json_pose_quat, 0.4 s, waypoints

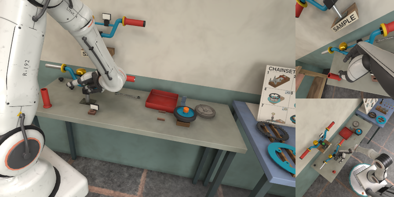R 462 306 948, -46 81 -38, 89 38 -26, 25, tips 21 34 176, 22 99 178, 9 62 105, -14 57 94, -31 56 84. Base. Camera -29 -403 1377, 74 42 -52, 54 -83 10
{"arm": {"position": [0.462, 0.306, 0.948], "rotation": [0.518, -0.517, -0.649, -0.209], "gripper": 0.025, "thumb": [0.021, 0.034, 0.176], "index": [0.022, 0.099, 0.178], "middle": [0.009, 0.062, 0.105], "ring": [-0.014, 0.057, 0.094], "little": [-0.031, 0.056, 0.084]}, "base": [0.000, 0.000, 0.000]}

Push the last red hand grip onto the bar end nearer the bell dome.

{"arm": {"position": [0.404, 0.384, 0.928], "rotation": [0.409, -0.379, -0.812, -0.173], "thumb": [0.022, 0.034, 0.176], "middle": [0.008, 0.062, 0.105], "ring": [-0.014, 0.057, 0.093], "little": [-0.030, 0.056, 0.084]}}
